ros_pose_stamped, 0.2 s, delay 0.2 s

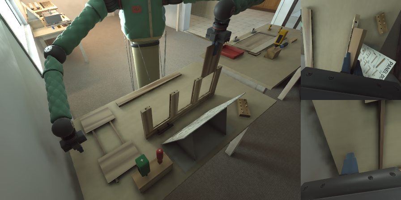R 927 -429 43, 0 0 -100, -53 85 0, 0. L 622 353 376, 0 0 -100, 86 52 -1, 5. Base. Camera 1365 -35 782, -72 2 -69, 9 99 -7
right_pose: {position: {x: 0.9269, y: -0.4293, z: 0.0434}, orientation: {x: 0.275, y: -0.962, z: 0.002, w: 0.001}}
right_gripper: {position: 0.0000}
left_pose: {position: {x: 0.6221, y: 0.3530, z: 0.3759}, orientation: {x: -0.492, y: -0.871, z: 0.003, w: 0.001}}
left_gripper: {position: 0.0046}
base: {forward: 0.0000, left: 0.0000, turn_left: 0.000}

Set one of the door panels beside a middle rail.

right_pose: {position: {x: 0.9268, y: -0.4293, z: 0.0434}, orientation: {x: 0.276, y: -0.961, z: 0.001, w: 0.001}}
right_gripper: {position: 0.0002}
left_pose: {position: {x: 0.6221, y: 0.3527, z: 0.3555}, orientation: {x: -0.492, y: -0.870, z: 0.004, w: 0.002}}
left_gripper: {position: 0.0000}
